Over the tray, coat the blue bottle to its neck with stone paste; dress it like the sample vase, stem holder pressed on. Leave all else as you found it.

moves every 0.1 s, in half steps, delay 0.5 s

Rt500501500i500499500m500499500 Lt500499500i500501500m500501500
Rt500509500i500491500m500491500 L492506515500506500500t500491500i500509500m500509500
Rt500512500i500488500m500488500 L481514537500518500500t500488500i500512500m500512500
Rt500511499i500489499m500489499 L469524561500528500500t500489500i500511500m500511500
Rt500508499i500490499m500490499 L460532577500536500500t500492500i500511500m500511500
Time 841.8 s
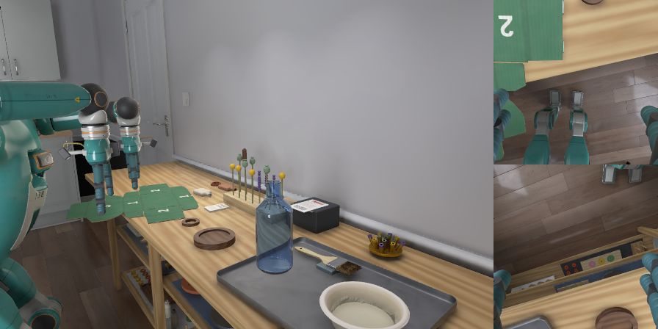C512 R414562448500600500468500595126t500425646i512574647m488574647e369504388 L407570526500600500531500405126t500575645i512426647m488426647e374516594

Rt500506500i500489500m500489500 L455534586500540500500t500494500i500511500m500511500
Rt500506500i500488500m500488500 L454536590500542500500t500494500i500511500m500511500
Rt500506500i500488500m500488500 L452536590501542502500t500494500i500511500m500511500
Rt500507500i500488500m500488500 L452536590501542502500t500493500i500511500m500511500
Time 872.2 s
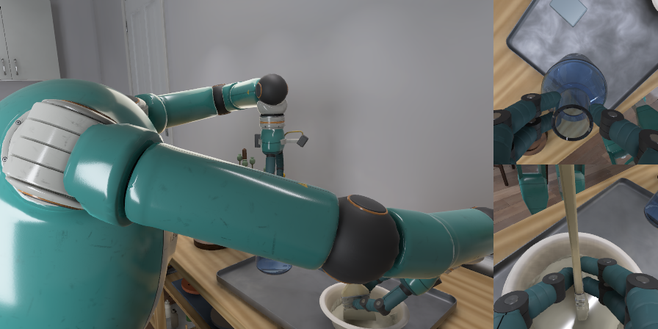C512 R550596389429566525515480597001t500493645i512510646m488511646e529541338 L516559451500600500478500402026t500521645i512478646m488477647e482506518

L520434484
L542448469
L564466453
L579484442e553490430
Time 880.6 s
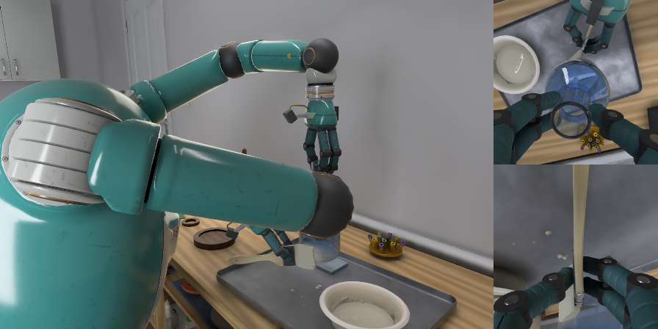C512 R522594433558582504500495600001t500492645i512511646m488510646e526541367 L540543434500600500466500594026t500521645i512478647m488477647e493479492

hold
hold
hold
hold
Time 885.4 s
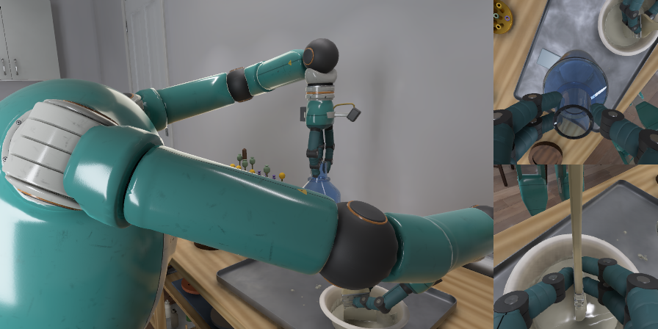C512 R550593389429566526516479597001t500492645i512511646m488511646e528542337 L540543434500600500453500412026t500522646i512479646m488478646e498496495

R466492541509484445500
R466498541509484445500
R468498542509482445500 L500498500
R466498541509482445500
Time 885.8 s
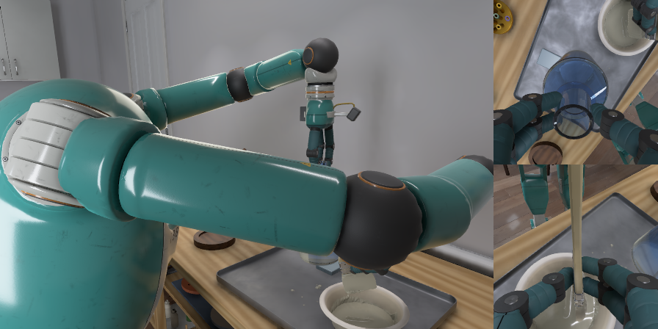C512 R548578392437574524508476597001t500492645i512511646m488511646e530532329 L540543434500600500453500412026t500522646i512479646m488478646e498496495

R466500541509484445500t500527483i500474485m500477488
R469510538509484445500
R471524536509482443500
R474548531509484445500
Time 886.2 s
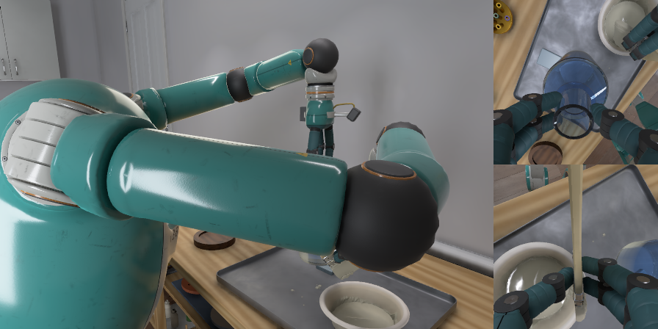C512 R542577401470593523485472595001t500492645i512511646m488511646e529528321 L540543434500600500453500412026t500522646i512479646m488478646e498496495

R477566528509484445500
R479566528507486452500
R479550530505490462500
R476528531502494474500
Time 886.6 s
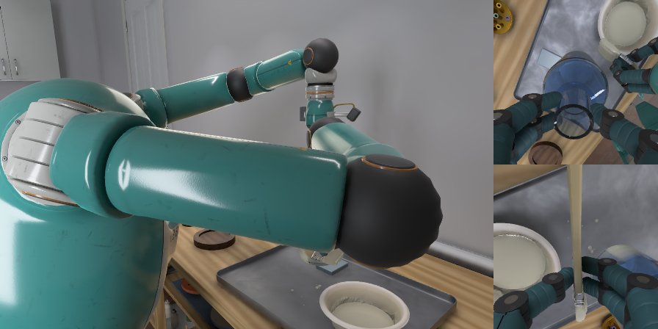C512 R536579410507596528462477589001t500492645i512511646m488511646e529526319 L540543434500600500453500412026t500522646i512479646m488478646e498496495

R476510533500498484500 L500496500500498500500
R482502526499506494500 L500496500498464500500t500469485m500524490
R488498518500512498500 L500498498498422500500
R491498512500516500500 L499498498498398500500
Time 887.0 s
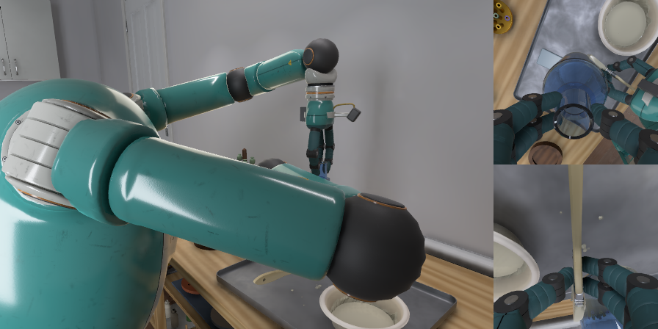C512 R531591416537586535445489583001t500492645i512511646m488510646e528536323 L540543434500600500453500412026t500522646i512479646m488478646e498496495

R491500510500516500500 L499496498500392500500
R491500510500516500500 L500496500500390500500
R493500511500516500500 L500498500498390500500
R493498511500516500500 L500498500498390500500e493482503
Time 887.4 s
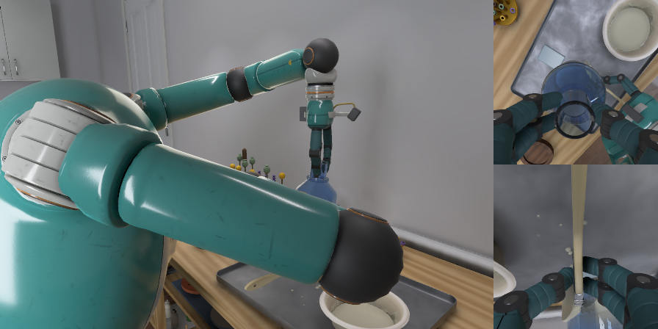C512 R527594422546582535446495584001t500492645i512511646m488510646e528543332 L540543434500600500470500405026t500522646i512479646m488479646e498496495

R493498511500516500500 L500496500498392500500
R493500511500516500500 L500496498500392498500
R493500511498516500500 L499496498500390500500
R493500511498516500500 L498498500498390500500
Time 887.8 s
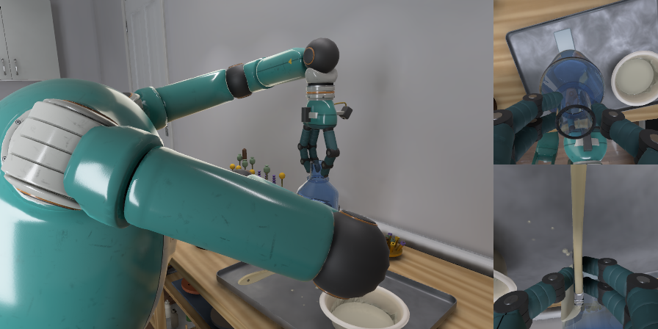C512 R525594424550582529456495590001t500492645i512511646m488510646e527546339 L540543434500600501547501412026t500522646i512480646m488479645e497493495

R495500511500516500500 L500496500498392500500
R495500511500516500500 L500496500500392500500
R493500511500516500500 L500496498500390500500
R495500511500516500500e497498532 L500498498498390500500e493478496
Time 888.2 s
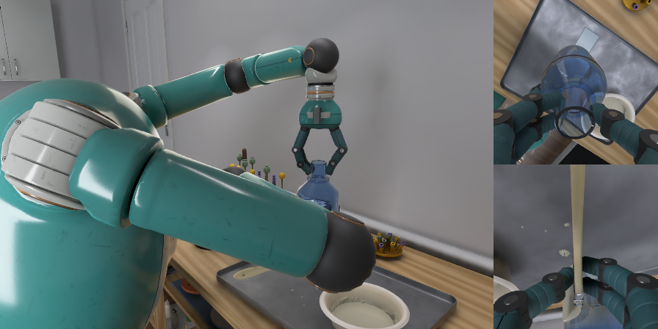C512 R524594426553582523468495595001t500492645i512511646m488510646e526548346 L540543434500600501596500473026t500522646i512480646m488479646e496490495

R495500511500516500500e499490533 L500498500498392500500
R497498514500514500500e499488533 L498496500498392500500
R497498514500514500500e499490533 L498496500498390501500
R497500514500516500500e497490532 L500496498498390501500
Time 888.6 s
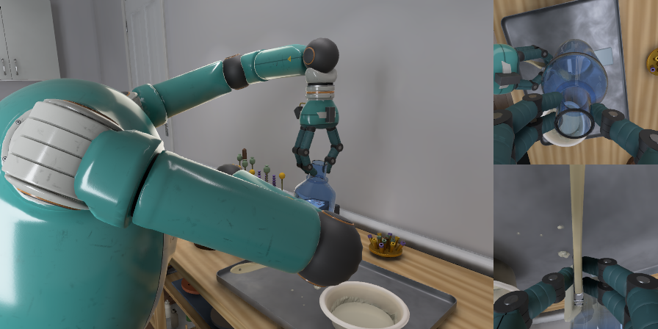C512 R523594429555582516480495598001t500492645i512511646m488510646e525551353 L540543434500600501586500551026t500522646i512480646m488479646e495487494

R497500512500516500500e497488530 L500498500498394501500
R498498510500510500500 L499496498498428500500
L498498500498470500500
hold
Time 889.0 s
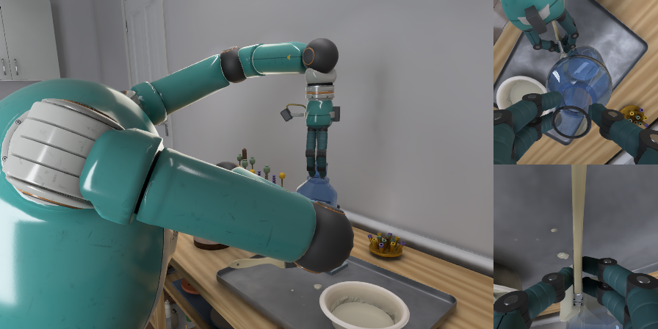C512 R522594431557582509491495599001t500492645i512511646m488510646e524550359 L540543434500600501523499597026t500521645i512478647m488478647e494482493

hold
hold
L500498500
hold
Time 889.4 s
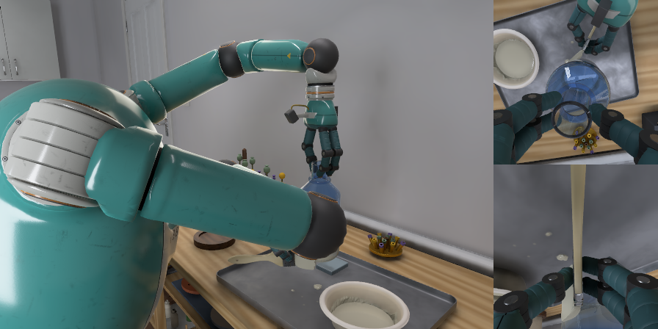C512 R522594433557582504501495600001t500492645i512511646m488510646e523548365 L540543434500600501462499593026t500521645i512478647m488478646e493479492

hold
hold
hold
Li500526488
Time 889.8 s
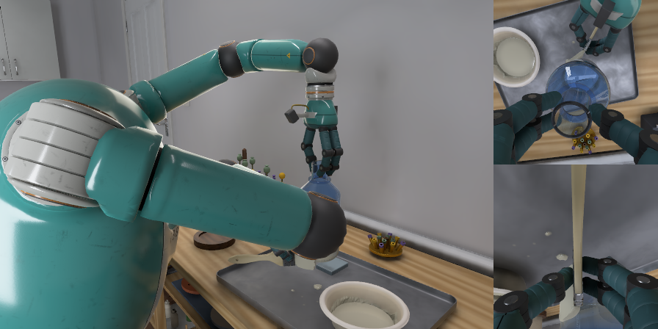C512 R522594433557582504501495600001t500492645i512511646m488510646e523548365 L540543434500600500462500592026t500521645i512478647m488478646e493479492

hold
hold
hold
R500498473503500503500e517478471
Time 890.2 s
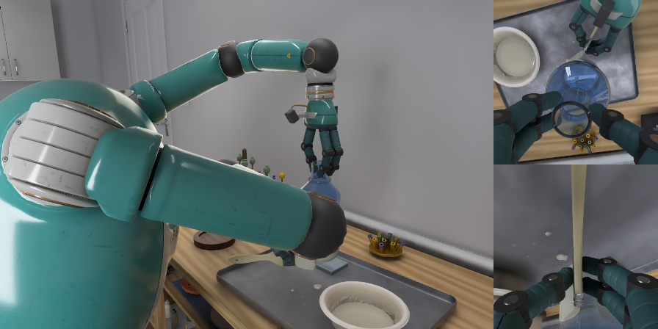C512 R522594433557582504501495600001t500492645i512511646m488510646e523548365 L540543434500600500462500592026t500521645i512478647m488478646e493479492

R501492443508498510500e533454438
R500478420510498527500e542428397
R500466410512498546500e533428366 L498498500500506502500
R515458419511496558500e514442353 L500496500500538502500
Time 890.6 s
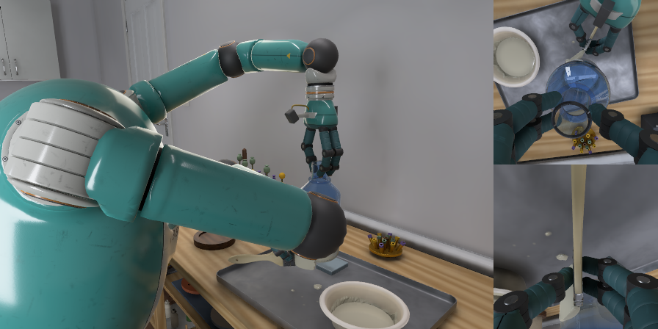C512 R522594433557582504501495600001t500492645i512511646m488510646e523548365 L540543434500600500462500592026t500521645i512478647m488478646e493479492

R533460438510496562500 L500498500500574500500
R563462466512496562500 L500496500500590498500
R586466485512494562500 L500498502500594500500
R592470493513494558500 L500498502500592500500
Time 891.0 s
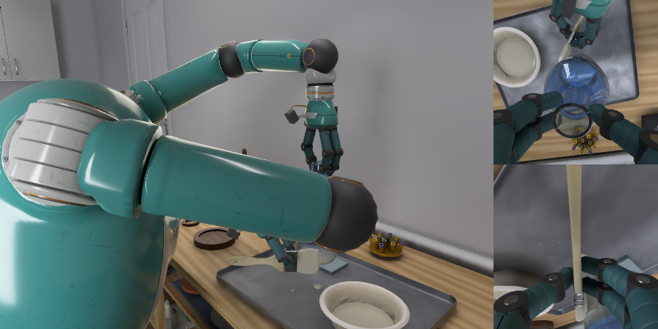C512 R522591420546589509501489599001t500492645i512510646m488510646e529539353 L540543434500600500462500593026t500521645i512479646m488478646e493479493

R587474489512496556500 L501498502500588500500
R572480472509496558500 L500496500500590500500
R554486453509494560500 L499496498500592500500
R535498430509494560500 L500496500500594500500
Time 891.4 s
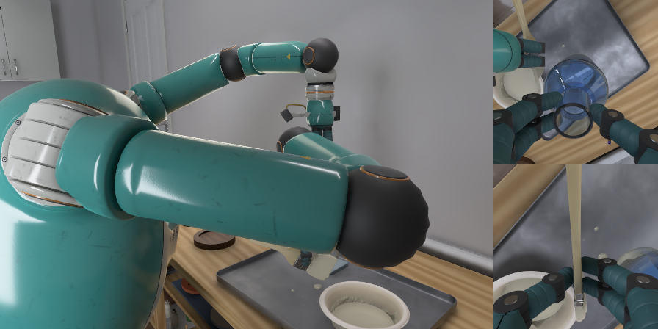C512 R531583410503598518505482598001t500492645i512510646m488510646e530530326 L540543434500600500514500599026t500521646i512479646m488478646e493482493

R520508416506494555500 L500498500500594500500e502508500
R510526430503496542500 L500498500500596498500
R504544458500498525500 L498496500500592498500
R500562482499498512500 L498498500500564500500
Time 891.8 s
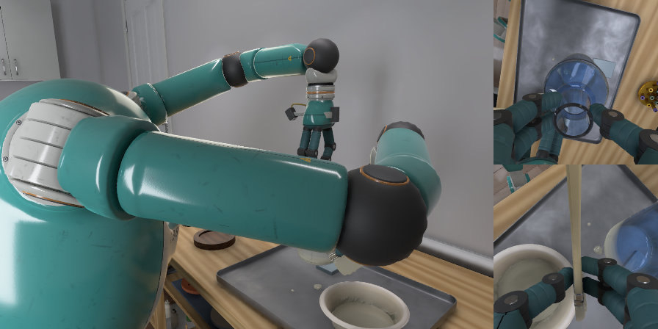C512 R547577405461589525511478597001t500492645i512510646m488510646e530530328 L540543434500600500573501568026t500521646i512479646m488478646e495486494

R501564494 L500496500500526500500
R500560500
R500552500
R500530500
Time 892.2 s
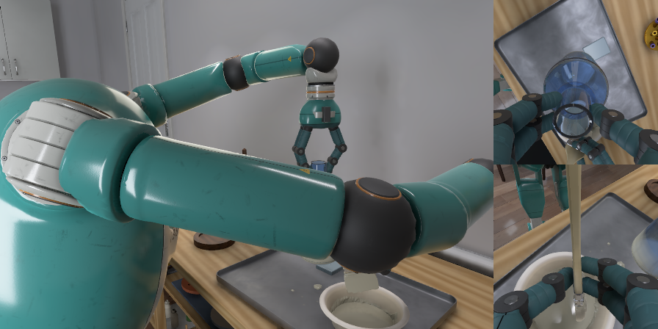C512 R550580390432568526516478596001t500492645i512510646m488510646e530534332 L540543434500600500600500505026t500521646i512479646m488478646e495488495

hold
hold
hold
hold
